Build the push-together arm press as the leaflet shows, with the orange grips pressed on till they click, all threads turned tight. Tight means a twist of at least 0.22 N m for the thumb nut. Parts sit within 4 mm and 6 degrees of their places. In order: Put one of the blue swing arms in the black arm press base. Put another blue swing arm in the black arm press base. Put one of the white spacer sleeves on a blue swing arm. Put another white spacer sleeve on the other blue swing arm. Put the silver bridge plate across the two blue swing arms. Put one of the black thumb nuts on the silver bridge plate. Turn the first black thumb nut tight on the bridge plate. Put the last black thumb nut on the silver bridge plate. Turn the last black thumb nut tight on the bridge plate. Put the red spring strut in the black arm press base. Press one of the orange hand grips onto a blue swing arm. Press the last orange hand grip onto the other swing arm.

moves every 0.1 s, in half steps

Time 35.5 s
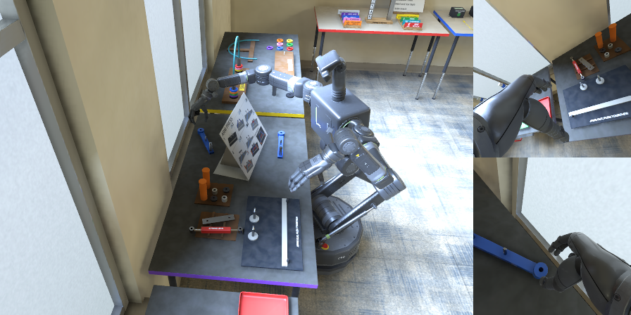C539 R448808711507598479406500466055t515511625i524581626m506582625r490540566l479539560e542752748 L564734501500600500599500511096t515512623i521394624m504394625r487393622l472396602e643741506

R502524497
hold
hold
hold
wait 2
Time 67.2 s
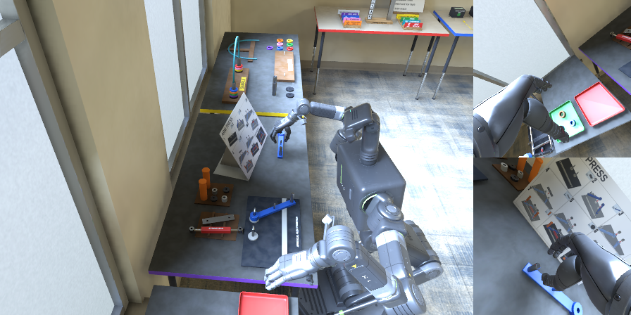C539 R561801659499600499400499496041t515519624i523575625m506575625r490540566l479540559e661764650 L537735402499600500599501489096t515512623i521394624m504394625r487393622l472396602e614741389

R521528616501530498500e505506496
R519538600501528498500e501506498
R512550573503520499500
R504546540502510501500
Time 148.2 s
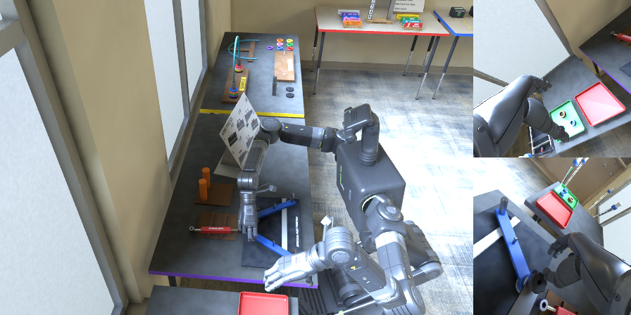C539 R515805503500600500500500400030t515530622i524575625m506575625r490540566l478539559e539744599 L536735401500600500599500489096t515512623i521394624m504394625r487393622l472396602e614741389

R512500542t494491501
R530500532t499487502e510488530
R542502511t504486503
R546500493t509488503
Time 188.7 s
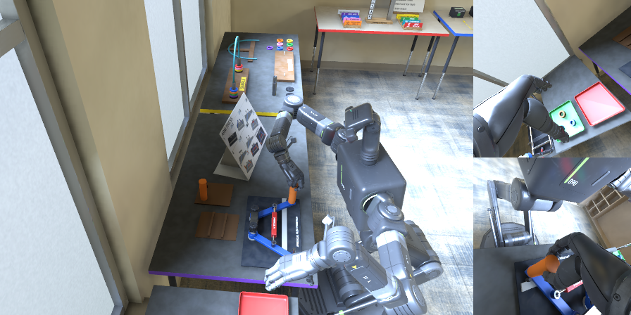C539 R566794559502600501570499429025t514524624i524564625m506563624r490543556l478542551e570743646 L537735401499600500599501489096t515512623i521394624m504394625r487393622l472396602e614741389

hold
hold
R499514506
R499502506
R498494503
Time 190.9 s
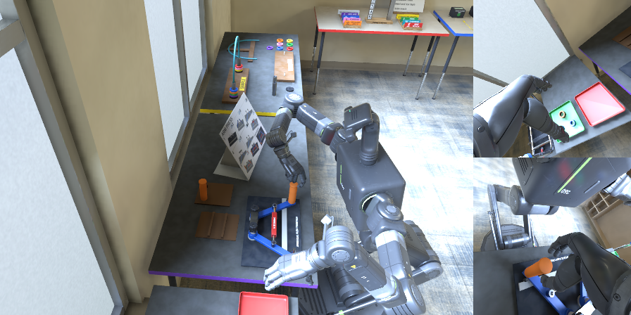C539 R565785560502600501570499429049t515515624i524578625m506578625r490540562l479539556e570740646 L537735401500600500599500489096t515512623i521394624m504394625r487393622l472396602e614741389

R465442507500516500500
R438452509500528500500
R419472514500536500500r500501501l500500501
R407488514499540502500r500501501
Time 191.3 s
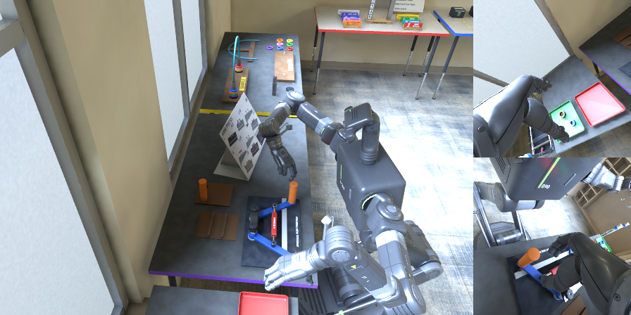C539 R553777561503600501556499417049t515515624i524578625m506578625r490540565l479538558e571737646 L537735401500600500599500489096t515512623i521394624m504394625r487393622l472396602e614741389

R405498515499542502500r500501501
R405500515499542502500l500501501e494496494
R405500515501542503500r500500501e492492493
R405500515501542503500e491494492
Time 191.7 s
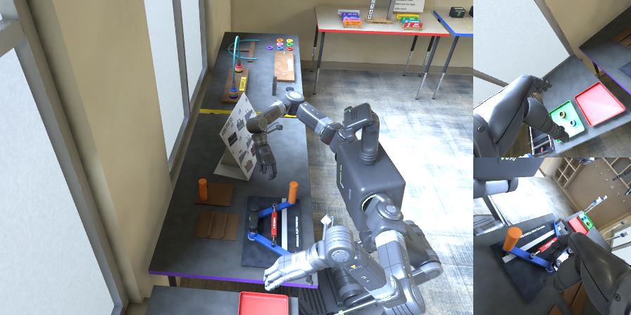C539 R536777563502600500533499406049t515515624i524578625m506578625r490540566l479539559e570737646 L536735402500600500599500489096t515512623i521394624m504394625r487393622l472396602e614741389

R406500513501542503500e487496490
R407500514501542503500e483494485
R406500516502542501500e482494484
R406498513501542503500
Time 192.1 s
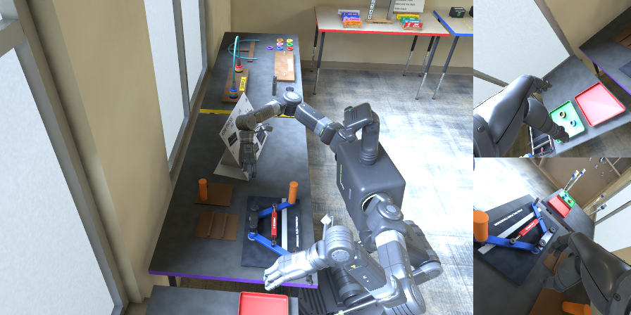C539 R515777566502600500502500400049t515515624i524578625m506578625r490540566l479539560e567736643 L536735402500600500599500489096t515512623i521394624m504394625r487393622l472396602e614741389

R406500513499542502500
R406498513501542503500
R405500515501542503500e473488472
R406500513501542503500
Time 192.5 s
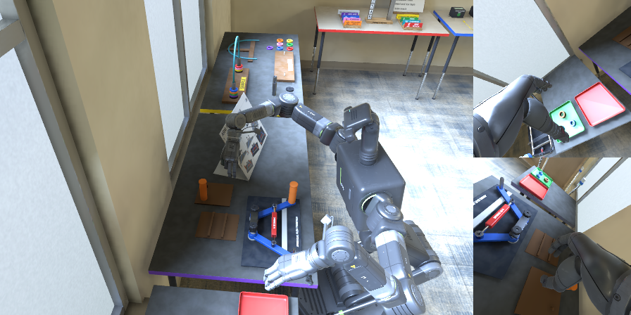C539 R496778568501600500474500403049t515515624i524578625m506578625r490540566l479539560e562736639 L536735402500600500599500489096t515512623i521394624m504394625r487393622l472396602e614741389

R406500513501542503500
R407500514502542501500
R405502515502544501500
R405504515501542503500e465490453
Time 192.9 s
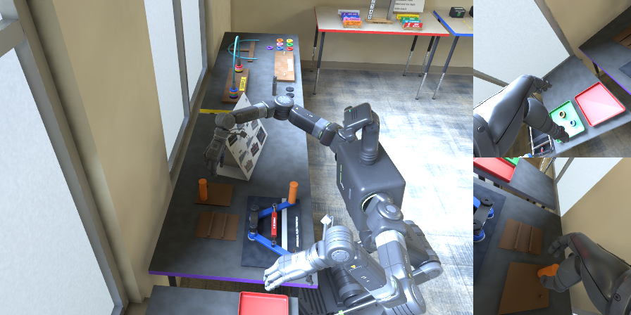C539 R477778571501600500447500415049t515515624i524578625m506578625r490540566l479539560e556734631 L536735402500600500599500489096t515512623i521394624m504394625r487393622l472396602e614741389

R410516514501540503500
R420526512501536503500
R444542508500528500500
R469544505500516500500
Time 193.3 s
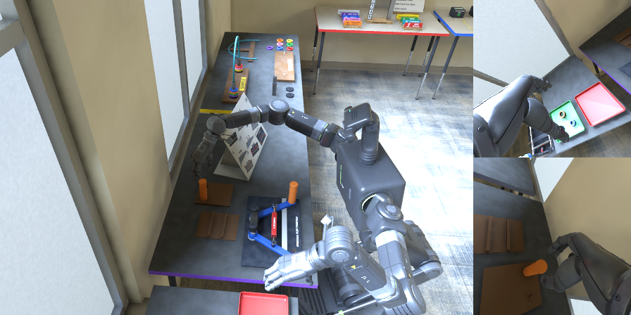C539 R463784573501600500430500428049t515515624i524578625m506578625r490540566l479539560e550735623 L536735401500600500599500489096t515512623i521394624m504394625r487393622l472396602e615741389

R489532503
hold
hold
hold
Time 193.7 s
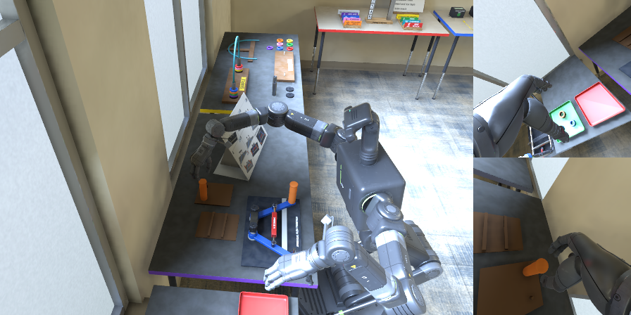C539 R462787573501600500429500429049t515515624i524578625m506578625r490540566l479539560e549737622 L537735401500600500599500489096t515512623i521394624m504394625r487393622l472396602e615741389

hold
R498514499
R496530495499500502500
R496546495
R498550496
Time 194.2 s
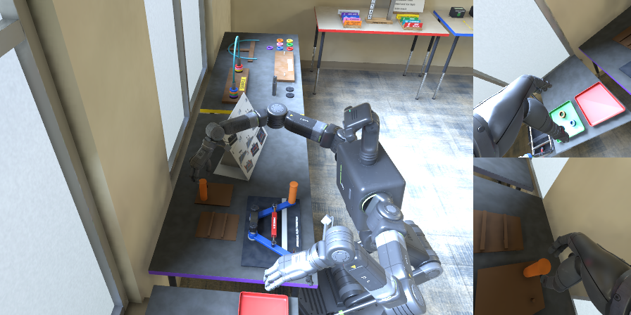C539 R461792572500600500429500429049t515515624i524578625m506578625r490540566l479539560e548740621 L536735401500600500599500489096t515512623i521394624m504394625r487393622l472396602e615741389

R500546500
R502534501e498508496
Re497504498
R502504501
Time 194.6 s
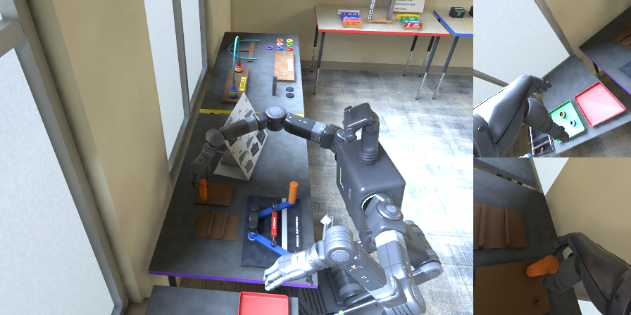C539 R461799572500600500429500429049t515515624i524578625m506578625r490540566l479539560e547742621 L536735402500600500599500489096t515512623i521394624m504394625r487393622l472396602e615741389

hold
hold
hold
Rt500505500i500495500m500495500
hold
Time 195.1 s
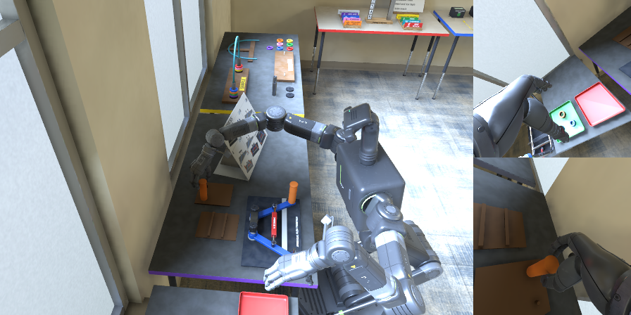C539 R461799572500600500429500429047t515516624i524577625m506577625r490540566l479539560e547743621 L536735401500600500599500489096t515512623i521394624m504394625r487393622l472396602e614741389

Rt500505500i500495500
Rt500504500i500495500m500496500
Rt500503500i500496500m500496500
Rt500504500i500496500m500496500
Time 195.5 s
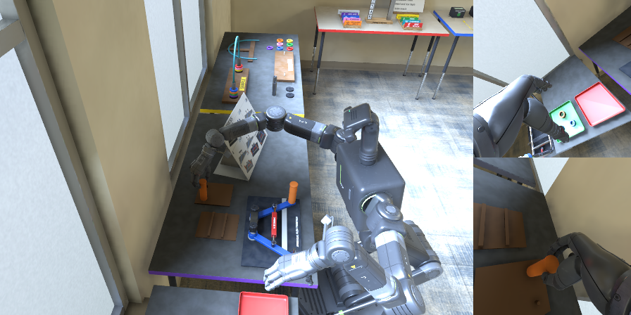C539 R461799572500600500429500429035t515521624i524571625m506571625r490540566l479539560e547743621 L536735401500600500599500489096t515512623i521394624m504394625r487393622l472396602e614741389

Rt500504500i500496500m500496500
Rt500504500i500496500m500496500
Rt500501500i500495500m500496500
Ri499500500m501500500
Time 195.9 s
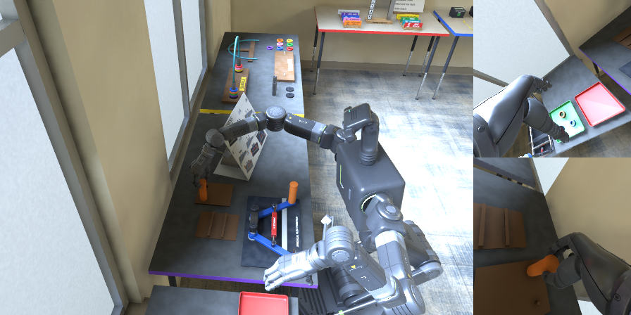C539 R461799571500600500429500429029t515523625i524566626m506567625r490540566l479539560e547743621 L536735401500600500599500489096t515512623i521394624m504394625r487393622l472396602e614741389

Rt501514497i499495498m500495498r500500499l500500499
Rt502527492i498489497m499490496r500500497l500500497
Rt503535486i498483494m499484493l501500497
Rt503533487r500500497
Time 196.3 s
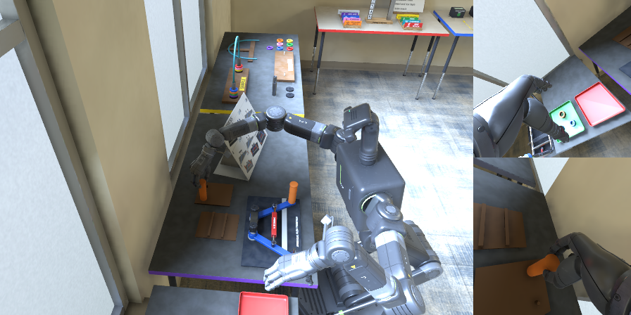C539 R461799571500600500429500429025t515527624i524567625m506567625r490540563l479539557e547743621 L536735401500600500599500489096t515512623i521394624m504394625r487393622l472396602e614741389

R503488502i498481494m500483493r500500497l501501498
R503472502r500500497l500500498
R503452499r500500497l500500498
R505438499t503533487r500500497l500500498
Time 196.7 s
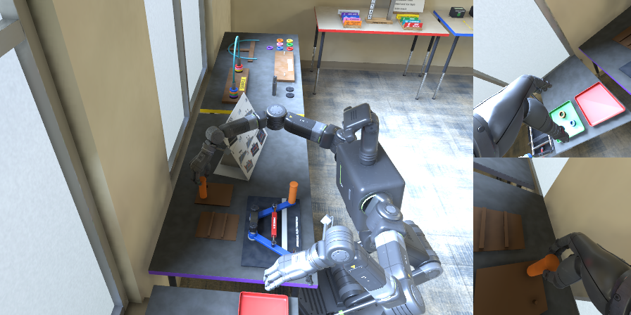C539 R461794571500600500429500429025t515527624i525566625m507567625r490540560l479540554e548741621 L536735402500600500599500489096t515512623i521394624m504394625r487393622l472396602e614741389

R518434485e506460501
R537434469t504533487r500501498l500501498
R560444447
R575458433
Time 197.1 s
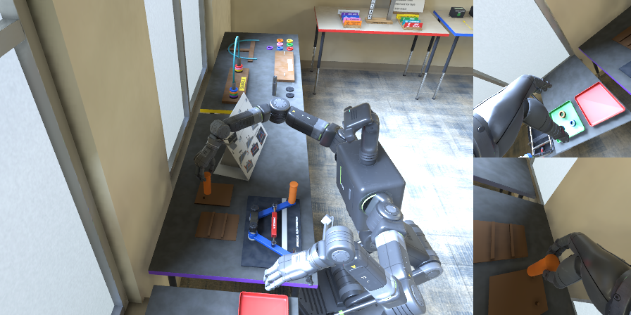C539 R469782564500600500429499429025t515526624i525566625m507567625r491541558l479541552e550733623 L537735401500600500599500489096t515512623i521394624m504394625r487393622l472396602e614741389

R584472422r499501499l500501499
R588478420
R588480420e512458496
R588480420r500501499
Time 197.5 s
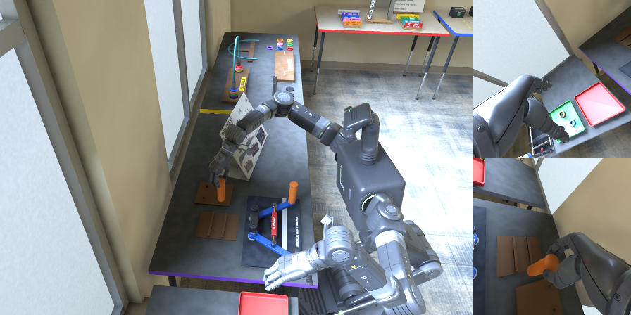C539 R486778549499600500429500429025t515526624i525566625m507567625r490541557l478542552e554726625 L536735401500600500599500489096t515512623i521394624m504394625r487393622l472396602e614741389

R589480418
R589482418
R588482420e498460468
R588482420e499452460
